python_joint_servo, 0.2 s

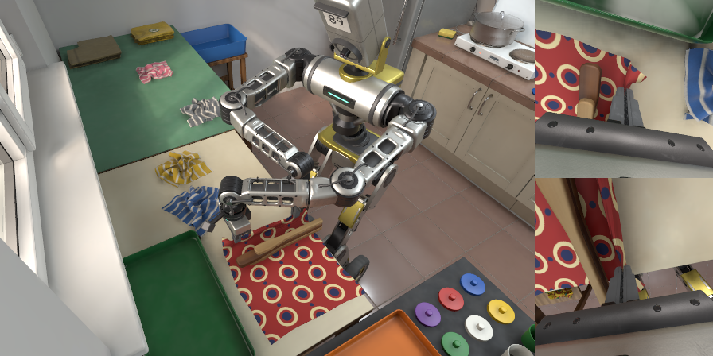R joints 84 3 -98 94 83 -82 -73, 354 69 62, 0 0 -100, -26 -97 0, 2. L joints 76 1 -79 50 72 -89 -148, 550 11 63, 0 0 -100, -26 -97 0, 2. Torso joints 374. Base. Camera 892 493 919, -49 -50 -72, -72 70 0
right.servo_j([1.467, 0.045, -1.719, 1.642, 1.456, -1.426, -1.267])
right.gripper.move(0.002)
left.servo_j([1.331, 0.023, -1.372, 0.867, 1.265, -1.558, -2.582])
left.gripper.move(0.002)
torso.move(0.374)
base.move(0.000, 0.000, 0.000)

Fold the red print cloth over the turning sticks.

right.servo_j([1.479, 0.001, -1.697, 1.588, 1.476, -1.445, -1.280])
right.gripper.move(0.000)
left.servo_j([1.345, 0.065, -1.358, 0.897, 1.275, -1.581, -2.596])
left.gripper.move(0.006)
